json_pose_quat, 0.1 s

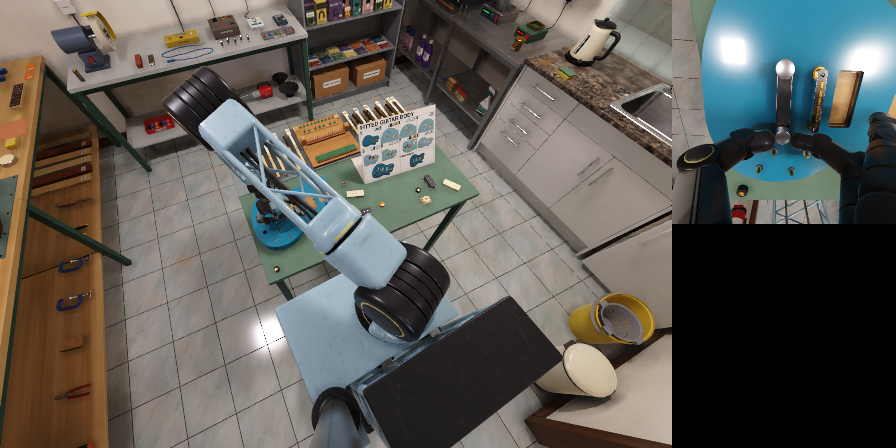R 667 114 76, 0 -4 -100, -4 -100 4, 18, tips 0 -23 158, 30 113 166, 0 18 160, -30 110 168. Camera -2 172 1118, 43 -23 -87, -48 -88 0
{"arm": {"position": [0.667, 0.114, 0.076], "rotation": [0.020, 1.000, -0.021, 0.001], "gripper": 0.018, "thumb": [0.000, -0.023, 0.158], "index": [0.030, 0.113, 0.166], "middle": [0.000, 0.018, 0.160], "ring": [-0.030, 0.110, 0.168]}}

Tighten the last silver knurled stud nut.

{"arm": {"position": [0.667, 0.114, 0.077], "rotation": [0.018, 0.970, 0.243, 0.004], "gripper": 0.019, "thumb": [0.000, -0.022, 0.158], "index": [0.030, 0.118, 0.163], "middle": [0.000, 0.020, 0.160], "ring": [-0.030, 0.116, 0.164]}}
